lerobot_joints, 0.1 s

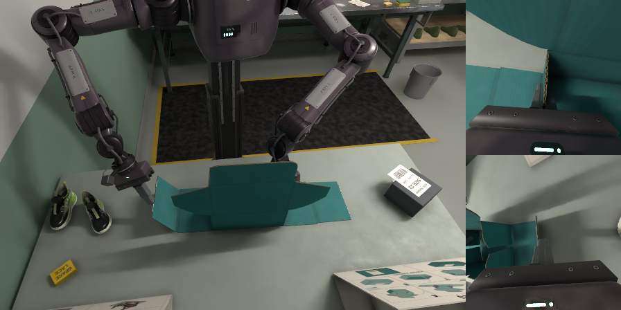R joints 61 88 -94 103 -30 3 119, 454 -394 102, 42 28 -86, -20 -90 -39, 0. L joints 73 16 -108 79 -44 -35 135, 567 7 50, 50 -8 -86, -16 -99 -1, 2. Torso joints 874. Base. Camera 974 -271 839, -63 18 -75, 28 96 -1
{"right_j1.pos": 61.3, "right_j2.pos": 87.9, "right_j3.pos": -93.5, "right_j4.pos": 103.3, "right_j5.pos": -30.4, "right_j6.pos": 3.3, "right_j7.pos": 118.7, "right_grip.pos": 0, "left_j1.pos": 72.8, "left_j2.pos": 15.7, "left_j3.pos": -107.5, "left_j4.pos": 78.6, "left_j5.pos": -43.7, "left_j6.pos": -35.3, "left_j7.pos": 134.7, "left_grip.pos": 2, "t1.pos": 873.8, "forward.pos": 0.0, "left.pos": 0.0, "turn_left.pos": 0.0}

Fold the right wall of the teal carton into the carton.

{"right_j1.pos": 59.1, "right_j2.pos": 85.5, "right_j3.pos": -94.4, "right_j4.pos": 101.1, "right_j5.pos": -25.1, "right_j6.pos": 8.1, "right_j7.pos": 121.0, "right_grip.pos": 0, "left_j1.pos": 72.5, "left_j2.pos": 15.6, "left_j3.pos": -108.3, "left_j4.pos": 78.5, "left_j5.pos": -41.9, "left_j6.pos": -35.4, "left_j7.pos": 133.8, "left_grip.pos": 0, "t1.pos": 873.0, "forward.pos": 0.0, "left.pos": 0.0, "turn_left.pos": 0.0}
